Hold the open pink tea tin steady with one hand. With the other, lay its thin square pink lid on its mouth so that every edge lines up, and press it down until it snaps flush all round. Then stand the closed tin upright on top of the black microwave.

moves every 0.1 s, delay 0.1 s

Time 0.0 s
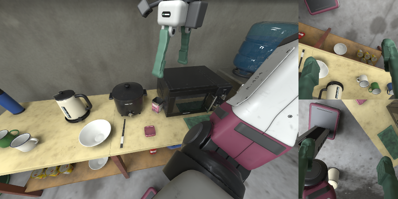C542 R514530315500600500571500571100e566494292 L409538217500600500429500429100e432494163

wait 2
L499502501501499499500
L497505502504496497500
L495508503506494494500
L493510504508492492500
L492513506509489490500
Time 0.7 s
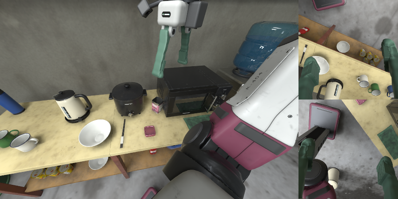C542 R514530315500600500571500571100e566494292 L407541218508599509436512424100e425500159

L492516509510487488500
L492518510511485486500
L493519512511484483500
L494520513511483480500
L495520515510483478500
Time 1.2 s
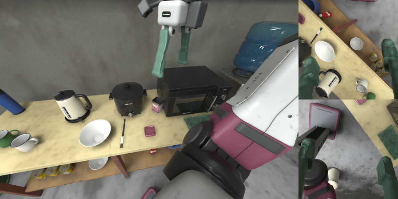C542 R514530315500600500571500571100e566494292 L403550223528591531465540415100e412514154

L496520516509483477500
L498519516507483476500e481552496
L500516516506485476500e485552499
L501515516505486477500
L502513515504488478500
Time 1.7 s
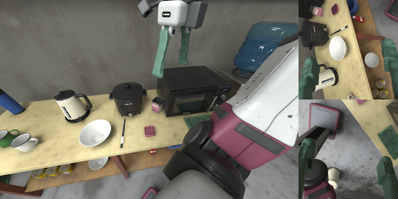C542 R514530315500600500571500571100e566494292 L402561232551566555514557419100e400542152

L502511513503490479500
L501509512502492482500
L501507509502494486500
L501504506501496490500
L502502504500498494500
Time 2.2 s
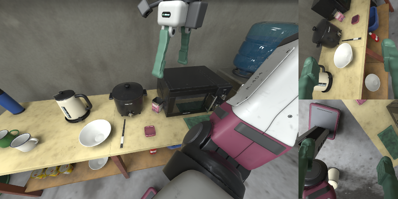C542 R514530315500600500571500571100e566494292 L403566238561543567546550426100e398563154

L501501502500499498500
hold
hold
hold
R499500500500500501500
R495502501499502503500
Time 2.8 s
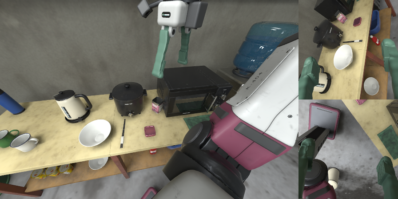C542 R514530315500600500571500571100e566494292 L403566239561541568549548427100e398566155

R490504503498504506500
R484506504496506510500
R477507504494509514500
R471506505491512517500
R467504505488516520500
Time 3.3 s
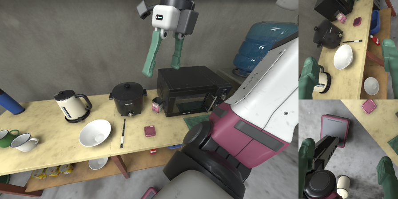C542 R505533316481598494577519561100e568498298 L403566239561541568549548427100e398566155

R463502505484519522500
R459497505479522524500
R457491507473526525500
R458486510466528526500
R461481515460530526500
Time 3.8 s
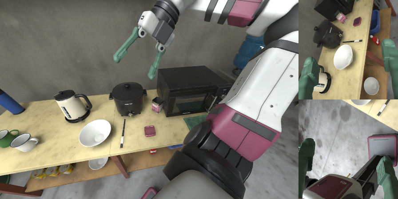C542 R486532319441578478576562518100e571507309 L403566239561541568549548427100e398566154

R466476523454531524500
R473475532447530523500
R480478541441530522500
R487484550437528520500
R494494558433526519500
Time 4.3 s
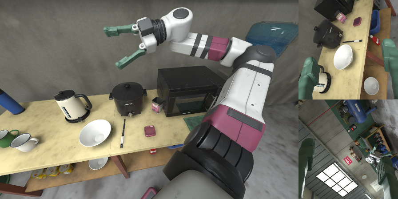C542 R469520334404519480527555421100e575531323 L403566239561541568549548427100e398566154

R501507563431524519500
R506522563431522518500
R510537560431520517500
R513550554432518517500
R513560545435517516500
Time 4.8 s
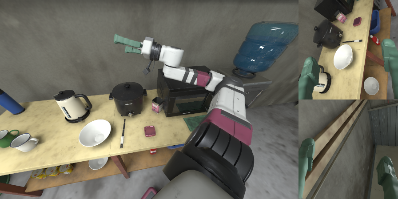C542 R471530369406486531489427433100e574563328 L403566239561541568549548427100e398566154

R513568534438517514500
R512571522443516513500
R510570511448515511500
R509566502453513509500
R507560495459512507500
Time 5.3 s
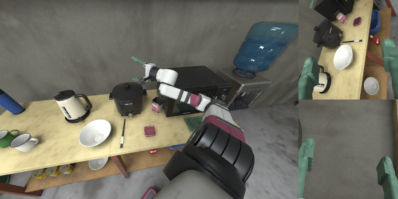C542 R478568383421515559509407536100e571585322 L403566239561541568549548427100e398566154

R506551491465511505500
R504542489471509504500
R503533489478506503500
R502524491484504501500
R502514494490503500500
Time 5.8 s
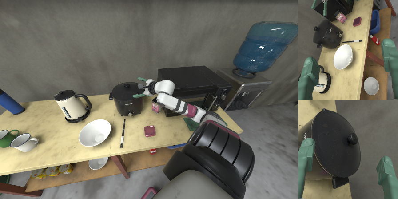C542 R480591378428539557526440575100e569594318 L403566239561541568549548427100e398566154

R501505497
R500501500499500500500
hold
hold
R502500502498504501500 L502501506501500496500
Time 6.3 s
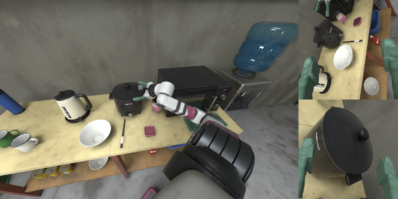C542 R480595377429544555529447580100e568595317 L403566239561541568549548427100e398566154

R504501504494508502500 L505502513501500492500
R506502507491512504500 L507504523500501486500
R508503510488516505500 L509505532500503481500
R509504511486518506500 L512506540499505478500
R510504512485520507500 L514507544497506476500
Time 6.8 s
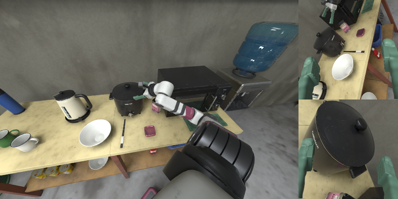C542 R483595380437548561546460579100e565597318 L406568249570527566556538426100e396585170

R512504511485521508500 L514506545497506475500
R512504510486521508500 L514506544496506476500
R512503510486521507500 L514506543495507476500
R511504510486521507500 L513506544495507476500
R511504509486521507500 L513506544495506476500
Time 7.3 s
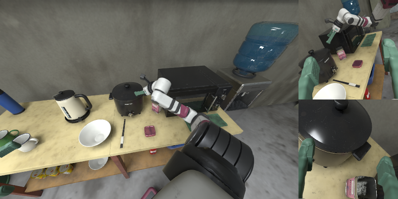C542 R490598386457559568581492559100e557598321 L414572276584491554554501416100e407605212

R511504509486522507500 L513506544495506476500
R511504509486522507500 L512506544494506476500
R511504509486522507500 L512506544493506476500
R511504509487522506500 L512506543493505477500
R511505508487522506500 L511506542493505477500
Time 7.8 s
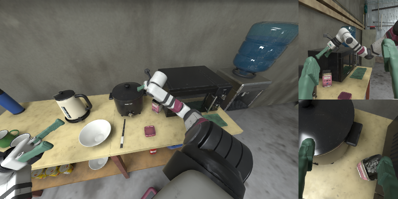C542 R496600391476573564597516519100e549596327 L422575300579458545535469411100e421604234

R511505507487522506500 L509506538493504479500
R511505507487522506500 L508505533493502482500
R511506507487522506500 L505504524494501487500
R511507506486522505500 L503503515496500492500
R511510506485521504500 L501501507498500496500
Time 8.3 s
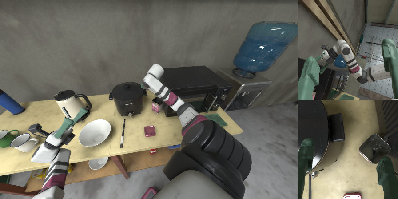C542 R502604395491586551592526472100e542590332 L427578317565439546514450414100e427598246

R512513505485521503500
R514520505483519501500 L499500500500499500500
R514527503481516499500
R513532501482510498500
R512532499484505498500
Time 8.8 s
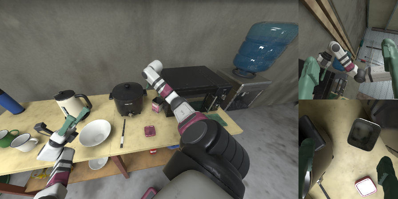C542 R509613398501597524576515436100e535586336 L428578319563438547514449415100e428598247

R509524498489502498500
R506514498494501498500
R503506499497500499500
hold
hold
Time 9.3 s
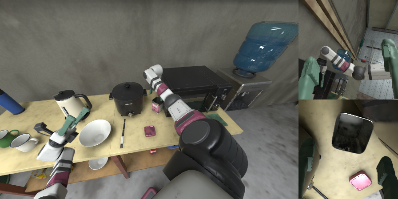C542 R513624397505600504573500431100e528583337 L428578319563438547514449415100e428598247

hold
R502509500
R504518501
R504525502
R502530502
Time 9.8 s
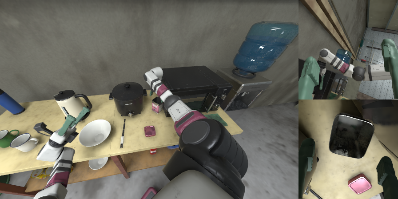C542 R514629398505600505573500431100e528584337 L428578319563438547514449415100e428598247

R501530501
R501526501
R501521501
R501515501 L500500499
R500508500
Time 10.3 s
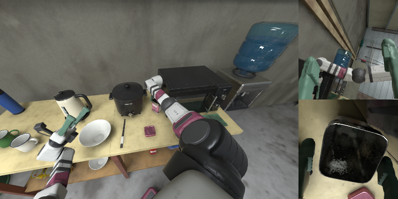C542 R515644398505600504573500431100e524587335 L428578319563438547514449415100e428598247

hold
hold
R500499500501501500460
R500499500501501500460
R501500500500500500460
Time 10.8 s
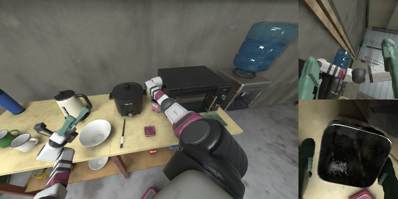C542 R515645398505600506572500431100e524587335 L428578319563438547514449415100e428598247

hold
R500500500500500500460
R500499500500500500460
R500499500500500500490
R500499500500500500490
